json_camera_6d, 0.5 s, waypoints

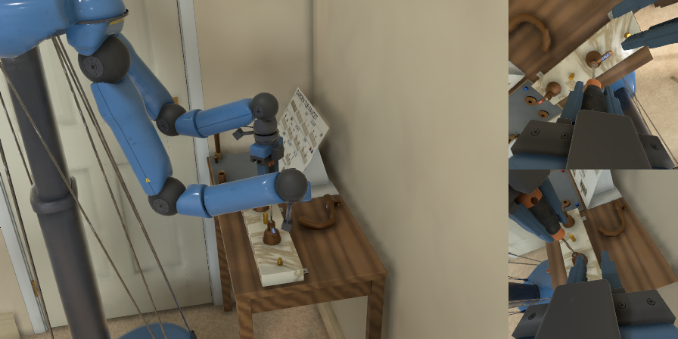R 103 76 1502, 7 18 98, 100 -4 -6, 26. L 42 30 1569, 7 88 47, -60 41 -69, 33. Base. Camera 1009, -6 -88 -47
{"right": {"position": [0.103, 0.076, 1.502], "rotation": [-0.031, -0.983, 0.180, 0.997, -0.043, -0.065], "gripper": 0.026}, "left": {"position": [0.042, 0.030, 1.569], "rotation": [0.794, 0.236, -0.560, -0.605, 0.406, -0.685], "gripper": 0.033}, "base": [0.000, 0.000, 0.000]}

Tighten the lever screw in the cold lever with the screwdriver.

{"right": {"position": [0.103, 0.076, 1.502], "rotation": [-0.029, -0.983, 0.181, 0.997, -0.041, -0.060], "gripper": 0.026}, "left": {"position": [0.042, 0.030, 1.569], "rotation": [0.886, -0.266, 0.380, 0.460, 0.397, -0.794], "gripper": 0.000}, "base": [0.001, 0.000, 0.000]}
